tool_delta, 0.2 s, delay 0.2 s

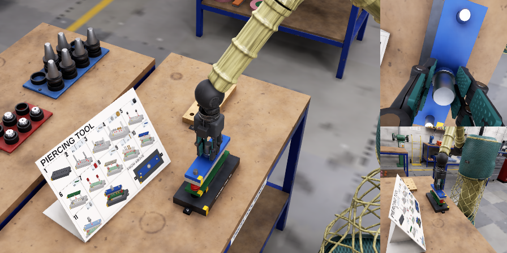R 56 1228 1201, 1 100 0, 88 0 -48, 32. Base. Camera 1387, 0 68 73, 100 0 0

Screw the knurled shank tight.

R500500500500500500512 B500500500
